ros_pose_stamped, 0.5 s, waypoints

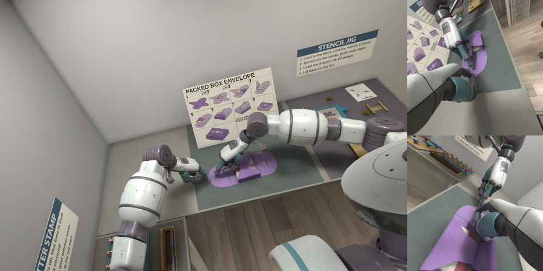R 710 185 6, 0 8 -100, 9 99 8, 0, tips 45 96 117, 40 136 149, 7 50 80. L 696 387 31, 1 21 -98, -29 94 20, 0, tips 44 -96 117, 39 -131 152, 8 -50 81. Base. Camera -7 311 991, 70 -4 -71, -26 -95 -20
right_pose: {position: {x: 0.7095, y: 0.1850, z: 0.0059}, orientation: {x: -0.047, y: -0.998, z: -0.041, w: 0.002}}
right_gripper: {position: 0.0000}
right_thumb: {thumb_x: 0.0446, thumb_y: 0.0961, thumb_z: 0.1169}
right_index: {index_x: 0.0401, index_y: 0.1362, index_z: 0.1494}
right_middle: {middle_x: 0.0073, middle_y: 0.0504, middle_z: 0.0797}
left_pose: {position: {x: 0.6965, y: 0.3875, z: 0.0315}, orientation: {x: -0.145, y: 0.984, z: 0.105, w: 0.021}}
left_gripper: {position: 0.0000}
left_thumb: {thumb_x: 0.0441, thumb_y: -0.0958, thumb_z: 0.1173}
left_index: {index_x: 0.0391, index_y: -0.1314, index_z: 0.1517}
left_middle: {middle_x: 0.0079, middle_y: -0.0504, middle_z: 0.0806}
base: {forward: 0.0000, left: 0.0000, turn_left: 0.000}

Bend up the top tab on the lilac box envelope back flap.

right_pose: {position: {x: 0.7095, y: 0.1849, z: 0.0022}, orientation: {x: -0.046, y: -0.998, z: -0.032, w: 0.001}}
right_thumb: {thumb_x: 0.0446, thumb_y: 0.0960, thumb_z: 0.1168}
right_index: {index_x: 0.0406, index_y: 0.1363, index_z: 0.1494}
right_middle: {middle_x: 0.0073, middle_y: 0.0498, middle_z: 0.0799}
left_pose: {position: {x: 0.6972, y: 0.3927, z: 0.0351}, orientation: {x: -0.146, y: 0.986, z: 0.077, w: 0.014}}
left_thumb: {thumb_x: 0.0442, thumb_y: -0.0959, thumb_z: 0.1171}
left_index: {index_x: 0.0427, index_y: -0.1442, index_z: 0.1460}
left_middle: {middle_x: 0.0079, middle_y: -0.0504, middle_z: 0.0805}
